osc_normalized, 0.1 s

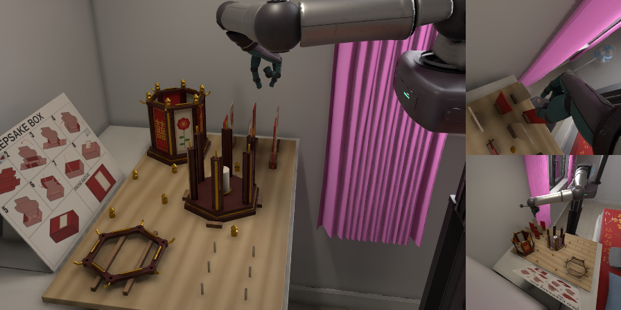R 452 -339 261, 0 0 -100, -90 -44 1, 12, tips 15 27 124, 15 66 125, 6 43 74, -10 40 66, -22 39 60. Base. Camera 382 906 696, 12 -87 -48, -99 -13 0

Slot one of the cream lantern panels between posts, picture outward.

[-0.050, -0.069, -0.091, 0.006, 0.000, -0.163, 0.73, 0.000, 0.000, 0.000, 0.000, 0.000, 0.000, 0.000, 0.000, 0.000, 0.000, 0.000, 0.000, 0.000, 0.000, 0.000, 0.000, 0.000, 0.000]
